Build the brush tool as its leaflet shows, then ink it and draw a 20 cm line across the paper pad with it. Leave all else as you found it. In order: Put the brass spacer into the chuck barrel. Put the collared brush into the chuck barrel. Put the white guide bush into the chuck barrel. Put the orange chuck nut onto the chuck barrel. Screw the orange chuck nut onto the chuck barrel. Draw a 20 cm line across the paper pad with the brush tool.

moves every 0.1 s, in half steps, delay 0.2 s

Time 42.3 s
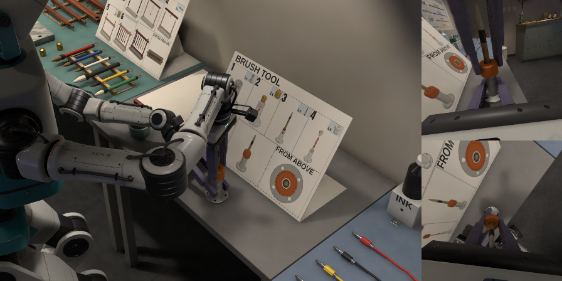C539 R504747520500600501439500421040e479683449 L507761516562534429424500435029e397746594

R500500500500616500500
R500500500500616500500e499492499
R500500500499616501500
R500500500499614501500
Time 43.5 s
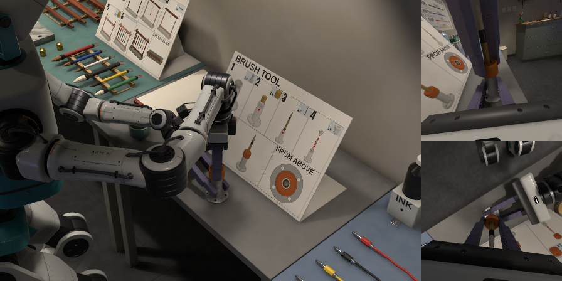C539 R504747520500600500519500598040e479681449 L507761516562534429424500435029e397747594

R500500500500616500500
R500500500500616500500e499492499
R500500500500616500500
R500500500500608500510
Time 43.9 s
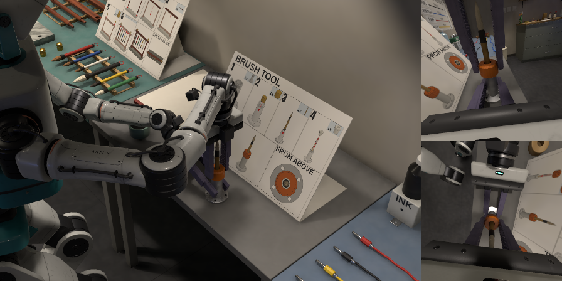C539 R504747520499600500588500547040e479680449 L507761516562534429424500434029e397747594

R500500500500566500500
R500500500500522500500
hold
R500500500500492500500
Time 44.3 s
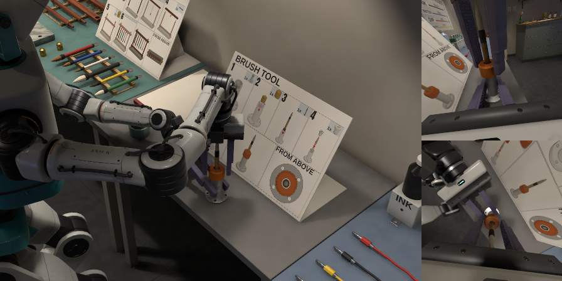C539 R504747520500600500600501496050e479680449 L507761516562534429424500434029e397747594

R500500500500450500500
R500500500500406500500e500498500
R500500500500388500500
R500500500500384500500
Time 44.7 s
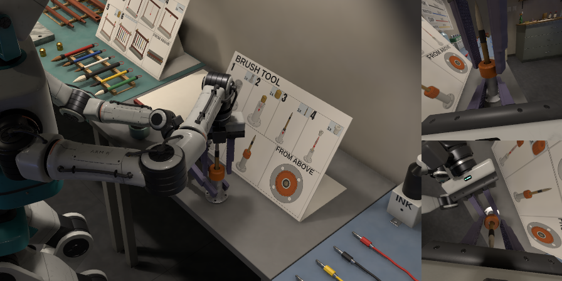C539 R504747520500600500594500533050e479680449 L507761516562534429424500434029e397747594

R500500500500384500500
R500500500500384500500e500500500
R500500500500384500500
R500500500500384500500
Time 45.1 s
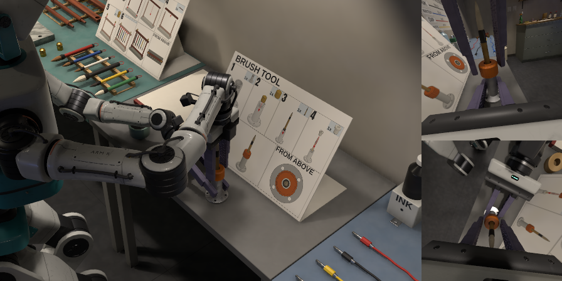C539 R504747520500600500523500597050e479681449 L507761516562534429424500434029e397747594

R500502500500384500500e499498499
R500500500500386500500
R500498500500386500500
R500500500500384500500
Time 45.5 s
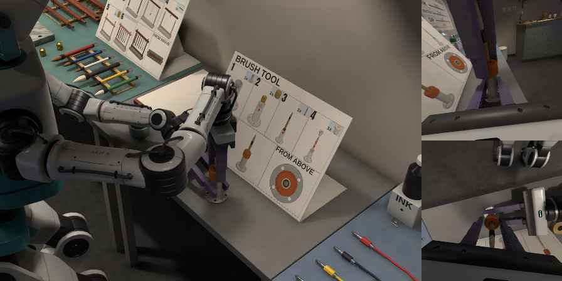C539 R504747520500600501448499585050e479681449 L507761516562534429425500434029e397748594

R500500500500384500500e500496500
R500500500500384500500
R500500500500384500500
R500502500500384500500
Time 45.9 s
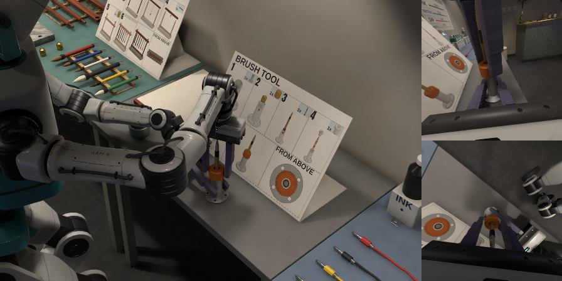C539 R504747520499600500401499512050e479682449 L507761516562534429424500434029e397747594

R500500500501384499500e500498500
R500498500501386499500
R500498500500386500500
R500502500500384500500
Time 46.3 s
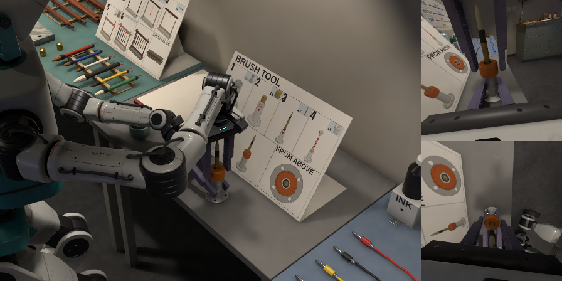C539 R504747520499600501428500431050e479682449 L507761516562534429425500434029e397747594

R500500500501384499500e500496500
R500500500501384499500
R500500500500384500500
R500502500500386500500
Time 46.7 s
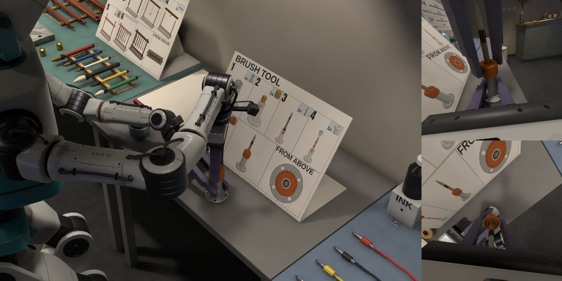C539 R504747520499600500520501402050e479683449 L507761516562534429425500434029e397747594

R501500501500386500500e500500500
R500500500500392500478
R500500500500434500500
R499500499500478500500
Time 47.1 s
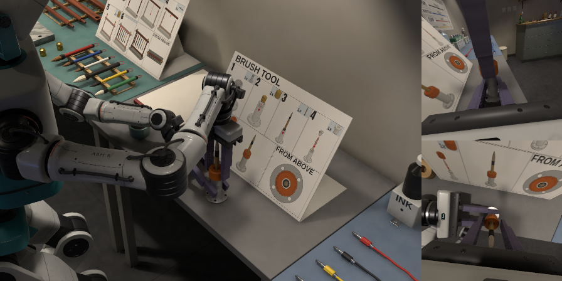C539 R504747520500600500582500442050e479683450 L507761516562534429424500434029e397747594

hold
hold
hold
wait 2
R500500500500550500500
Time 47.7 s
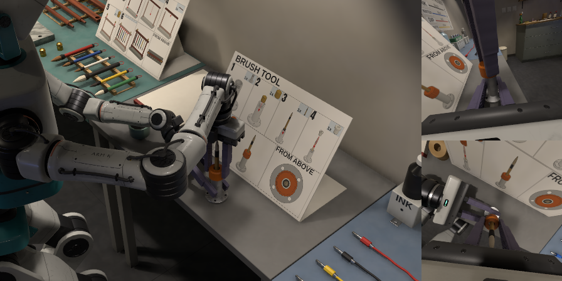C539 R504747520500600500587500450040e479684449 L507761516562534429424500435029e397747594

R500500500500600500500e499492499
R500500500500614500500
R500500500500614500500
R500500500500616500500
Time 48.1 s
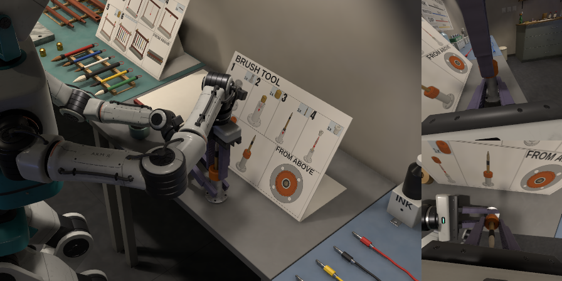C539 R504747520500600500544500410040e479683449 L507761516562534429424500435029e397748594

R500500500500616500500
R500500500500616500500e500492500
R500500500500616500500
R500500500500614500500
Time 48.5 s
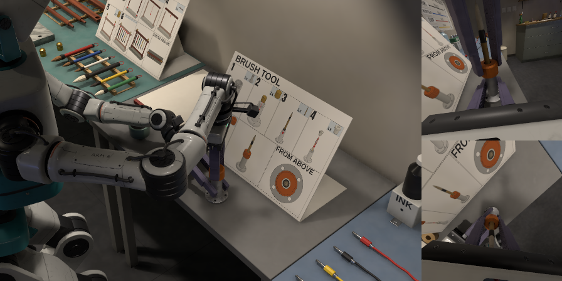C539 R504747520499600500457500409040e479683449 L507761516562534429424500435029e397747594

R500500500500614500500
R500500500500616500500e501496504
R500500500499616501500
R500500500500616500500
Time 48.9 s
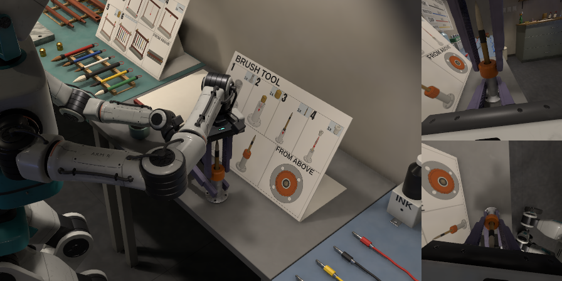C539 R504747520500600501401500487040e479682449 L507761516562534429424500434029e397747594

R500500500500616500500e500498500
R500500500500616500500
R500500500499616501500e500492503
R501500499500616500500
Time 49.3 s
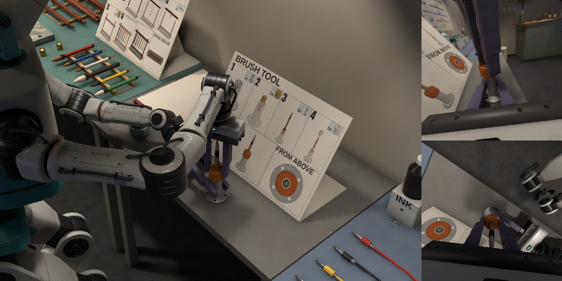C539 R504747520500600500427500569040e479682449 L507761516562534429424500434029e397747594

R501500499500616500500
R501500499500616500500
R500500500500616500500e500494500
R500500500500616500500
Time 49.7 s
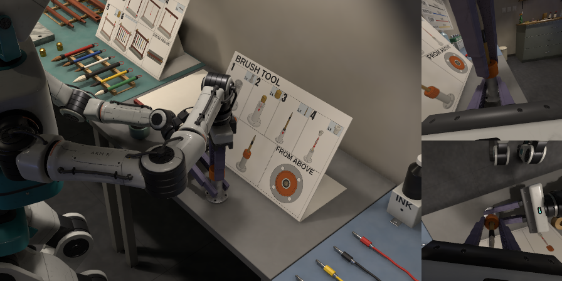C539 R504748520500600500508500600040e479682449 L507761516562534429424500434029e397747594

R501500499500616500500
R501500499500616500500
R501500499500616500500e500496500
R500500500500616500500
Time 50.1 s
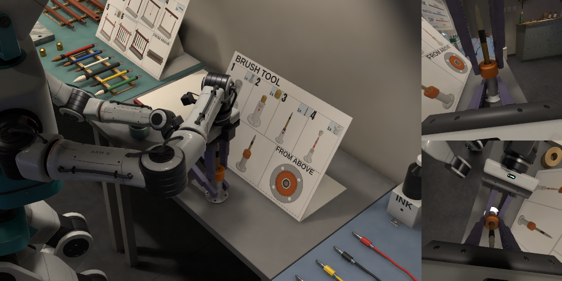C539 R504748520500600500576500565040e479682449 L507761516562534429424500434029e397747594

R500500500500608500510
R500500500500566500500e499494499
R500500500500522500500
hold
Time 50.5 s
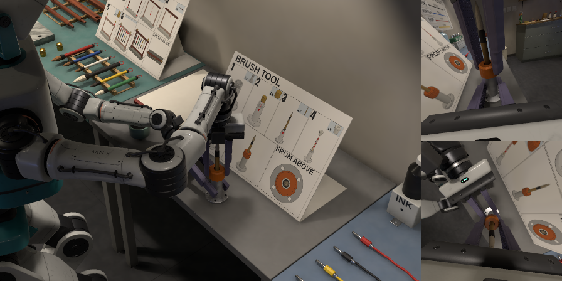C539 R504748520500600500600500498049e479680449 L507761516562534429424500434029e397747594

R500500500500490500500
R500500500500450500500
R500500500500406500500
R500500500500388500500e500500500
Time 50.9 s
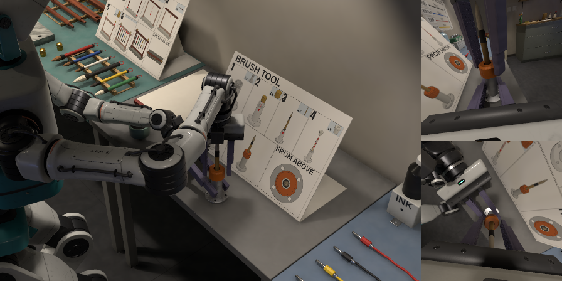C539 R504748520500600500599500513050e479681449 L507761516562534429424500434029e397747594

R500500500500386500500
R500500500500384500500
R500500500500384500500
R500500500500384500500e501498504
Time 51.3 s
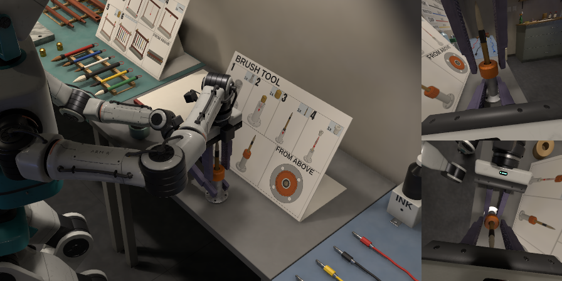C539 R504748520500600500553500584050e479681449 L507761516562534429424500434029e397747594

R500500500500384500500
R500500500500384500500
R500500500500384500500
R500500500500384500500e500500500
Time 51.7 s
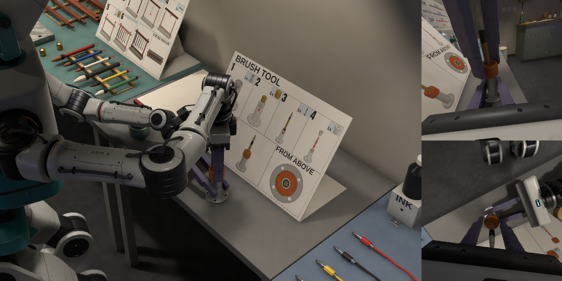C539 R504748520500600501468499595050e479682449 L507761516562534429424500434029e397747594

R500500500500386500500
R500500500499386499500
R500500500499384499500e500500500
R500500500500384500500
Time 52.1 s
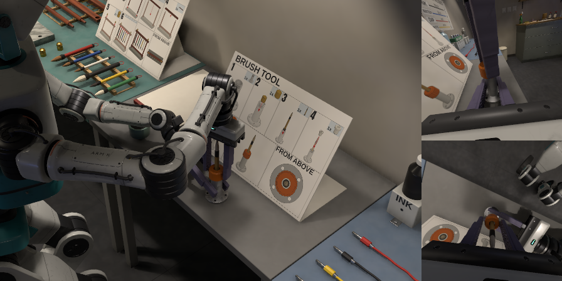C539 R504748520500600500403500524050e479683449 L507761516562534429424500434029e397747594

R500500500500384500500
R500500500500384500500e499496499
R500500500500384500500
R500498500500386500500
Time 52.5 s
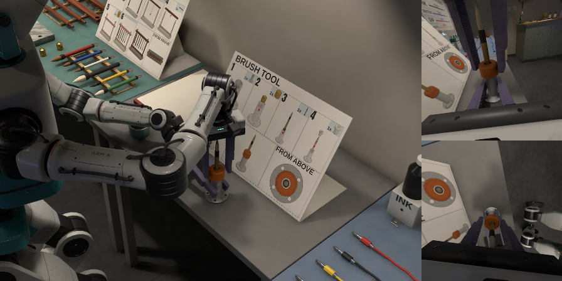C539 R504748520500600500415500448050e479682449 L507761516562534429425500434029e397747594

R500500500500386500500
R500502500500384500500e500496500
R500500500500384500500
R501498501500384500500
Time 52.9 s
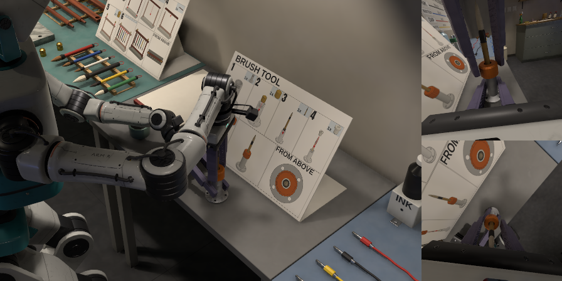C539 R504748520500600500486500401050e479683449 L507761516562534429424500434029e397747594

R500502500500384500500
R500500500501384501500e500498500
R499500499501394501478
R500500500500434500500
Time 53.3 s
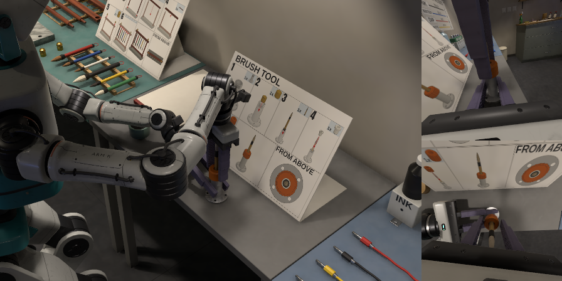C539 R504748520499600500569500428050e479683449 L507761516562534429424500434029e397747594

hold
hold
hold
hold
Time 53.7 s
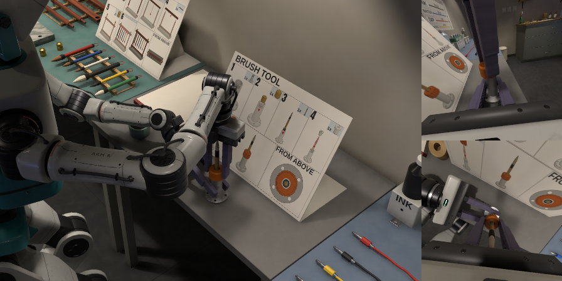C539 R504748520499600500587501450040e479683450 L507761516562534429424500434029e397747594

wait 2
R500500500500550500500
R500500500500598500500
R500500500500614500500e500496500
R500500500500616500500
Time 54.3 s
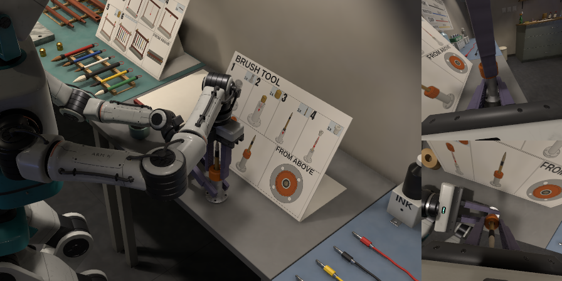C539 R504748520499600500563501422040e479684449 L507761516562534429424500434029e397747594

R500500500499616499500
R500500500499616499500e500498500
R500500500500616500500
R501500499500616500500e499492499
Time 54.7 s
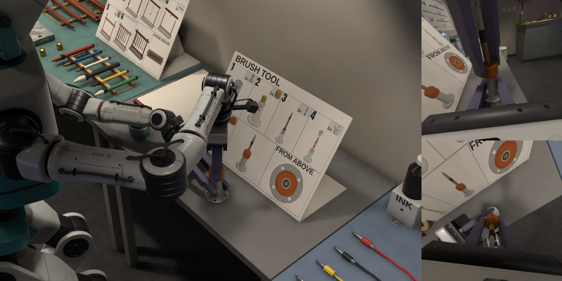C539 R504748520500600500479500402040e479683449 L507761516562534429424500435029e397747594

R501500499500616500500
R500500500500616500500
R500500500500614500500
R500500500499614501500e501496504
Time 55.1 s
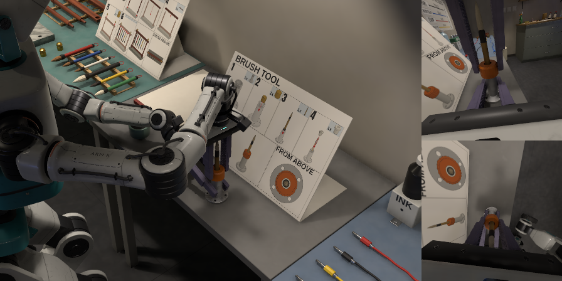C539 R504748520500600501410500456040e479683449 L507761516562534429424500435029e397748594

R500500500499616501500
R500500500500616500500
R500500500500616500500e500498500
R500500500499616501500
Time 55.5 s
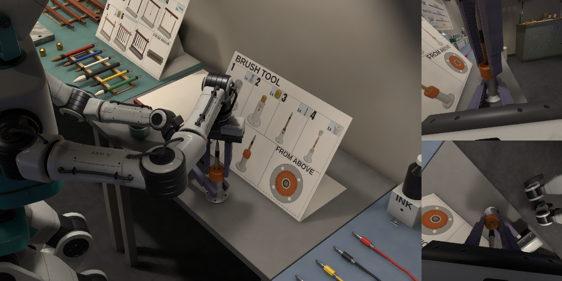C539 R504748520500600501409500541040e479683449 L507761516562534429424500435029e397747594

R500500500499616501500
R500500500500616500500e500496500
R500500500500616500500
R500500500500616500500
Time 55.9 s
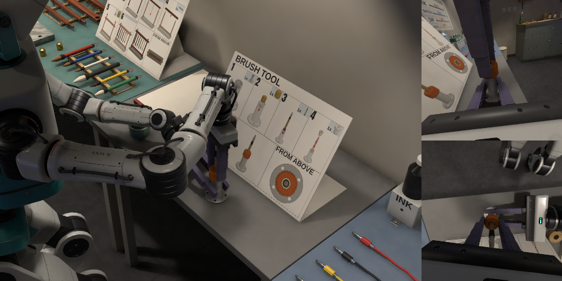C539 R504748520500600500475500597040e479682449 L507761516562534429424500435029e397747594

R500500500500616500500e499492499
R500500500500616500500
R500500500500616500500
R500500500500616500500
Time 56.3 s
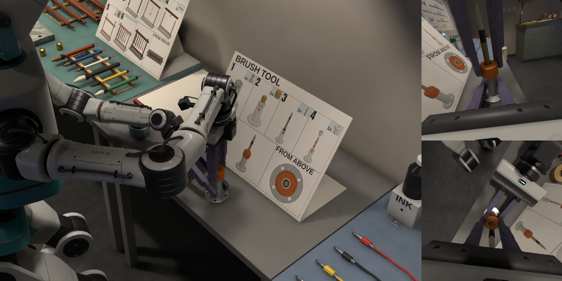C539 R504748520500600500560500580040e479681449 L507761516562534429424500434029e397747594

R500500500500616500500e500496500
R500500500500606500510
R500500500500566500500
hold
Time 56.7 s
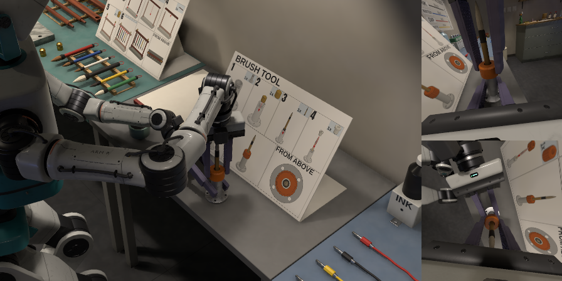C539 R504748520500600500600500506040e479681449 L507761516562534429424500435029e397747594

hold
R500500500500500500500
hold
R500500500500492500500
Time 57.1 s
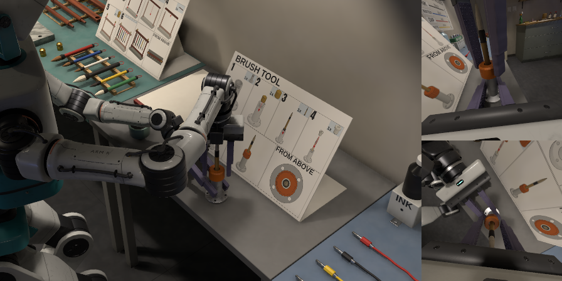C539 R504748520500600500600500496050e479681449 L507761516562534429424500434029e397747594

R500500500500452500500
R500500500500412500500e500500500
R500500500500394500500
R500500500500392500500
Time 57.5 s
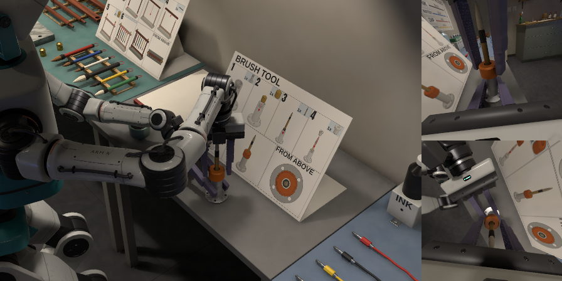C539 R504748520500600500595500531050e479681449 L507761516562534429424500434029e397747594

R500500500500392500500e500502500
R501500499500390500500
R500500500500390500500
R500500500500390500500e501500504
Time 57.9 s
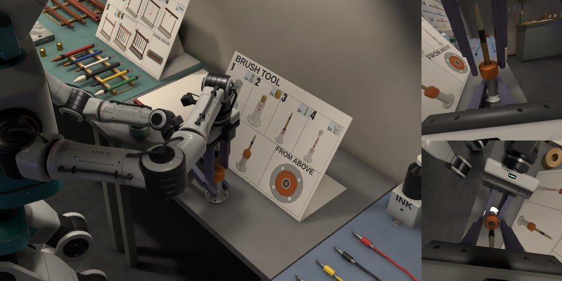C539 R504748520500600501540500592050e479682449 L507761516562534429424500434029e397746594

R500500500500390500500
R500500500500392500500
R500500500500392500500e501498504
R500500500499390499500
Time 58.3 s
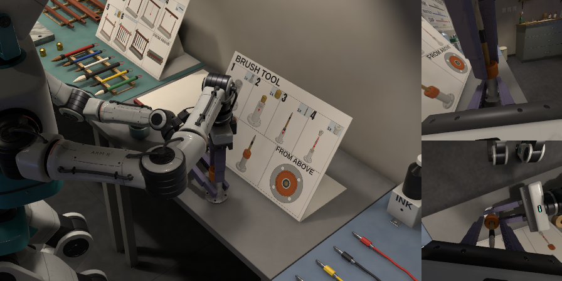C539 R504748520499600501458499591050e479683449 L507761516562534429424500434029e397747594

R500500500499390499500
R500500500500390500500
R500500500501392501500e500500500
R500500500500392500500
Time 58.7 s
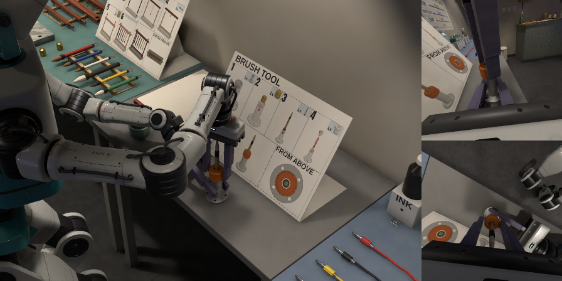C539 R504748520500600500404500529050e479683449 L507761516562534429424500434029e397747594

R500500500500390500500
R500500500500390500500e500500500
R500500500500392500500
R500500500500392500500
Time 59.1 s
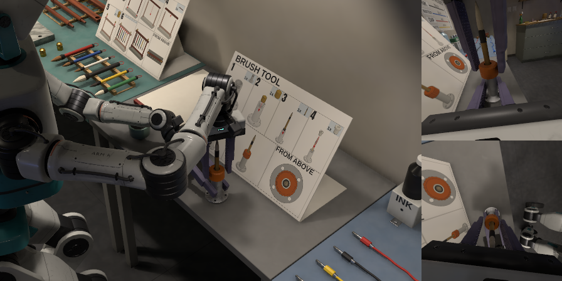C539 R504748520499600500415499448050e479683450 L507761516562534429424500434029e397747594

R500500500500390500500e499496499
R500500500501390499500
R499498501501390499500
R500500500500392500500
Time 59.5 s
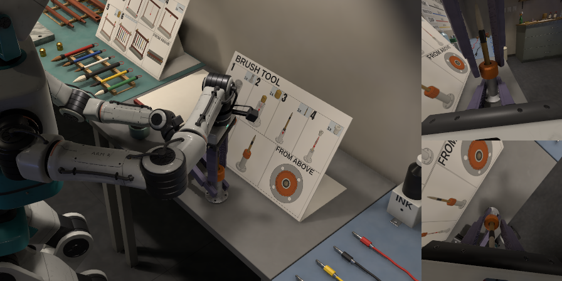C539 R504748520500600500483500402050e479683449 L507761516562534429425500434029e397748594

R500500500500392500500e500496500
R500500500500398500478
R500500500500438500500
R500502500500480500500
